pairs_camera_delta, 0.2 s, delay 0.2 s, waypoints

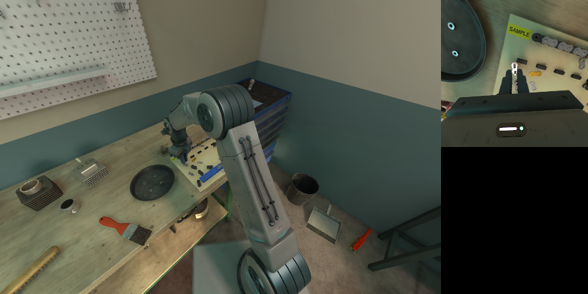R -180 65 778, 0 71 70, 43 -63 64, 10. Base. Camera 643, 0 -72 -70

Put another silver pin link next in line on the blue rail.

position x=+0 y=+14 z=+14 rotation rx=+0.1 ry=-0.6 rz=-0.5 grip=+1 | base forward=+0 left=+0 turn_left=+0.0
